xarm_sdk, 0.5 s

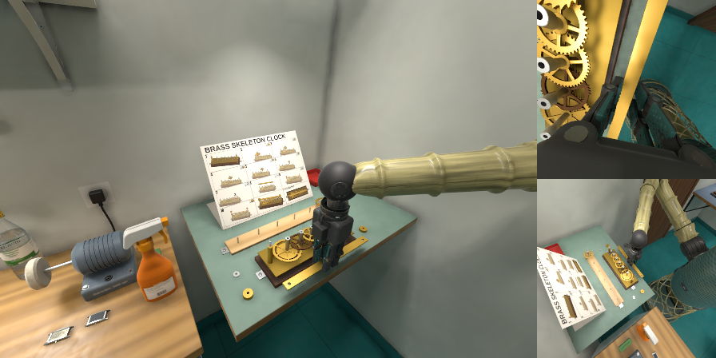R 481 -276 908, 0 0 -100, -96 -29 0, 22. Base. Camera 138 -25 1350, 86 -24 -46, -27 -96 0
arm.set_servo_cartesian([481.5, -275.9, 908.4, 180.0, -0.2, -73.0])
arm.set_gripper_position(165)
base.move(0.0, 0.0, 0.0)

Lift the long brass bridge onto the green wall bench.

arm.set_servo_cartesian([480.3, -275.7, 869.0, 180.2, -0.3, -73.1])
arm.set_gripper_position(2)
base.move(0.1, 0.0, 0.0)
